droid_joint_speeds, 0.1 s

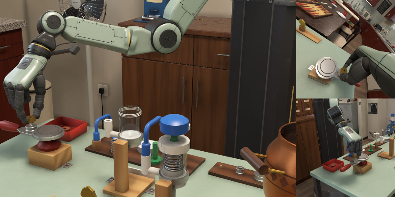R joints 24 32 74 22 -76 -36, 734 -188 128, 0 0 -100, 97 22 0, 11, tips 20 35 148, 21 76 150, 8 54 75, -14 52 67. Torso joints 650. Camera 1268 853 563, -65 -69 -33, -73 69 0

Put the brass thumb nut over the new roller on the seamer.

[0.00, -0.01, -0.05, 0.01, 0.06, -0.03, 1.00, 0.000, 0.000, 0.000, 0.000, 0.000, 0.000, 0.000, 0.000, 0.000, 0.000, 0.000, 0.000, 0.000]
